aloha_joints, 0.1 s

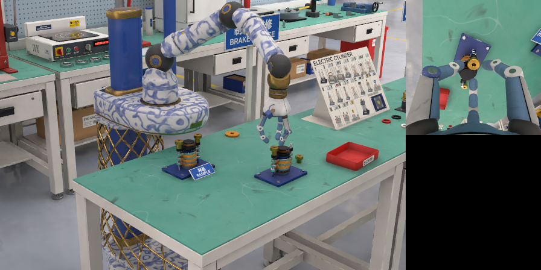R joints -33 54 -47 80 41 64 166, 604 53 151, -1 0 -100, -99 12 1, 40, tips 0 -28 147, 24 14 147, -24 14 146. Torso joints 580. Base. Camera 1773 -1375 848, -68 64 -35, 68 73 1
[-0.583, 0.935, -0.827, 1.404, 0.721, 1.125, 2.902, 0.28, 0.000, -0.028, 0.147, 0.024, 0.014, 0.147, -0.024, 0.014, 0.146, 0.580, 0.000, 0.000, 0.000]

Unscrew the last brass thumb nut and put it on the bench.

[-0.581, 0.941, -0.823, 1.404, 0.723, 1.119, 2.898, 0.28, 0.000, -0.028, 0.147, 0.024, 0.013, 0.147, -0.023, 0.013, 0.146, 0.580, 0.000, 0.000, 0.000]
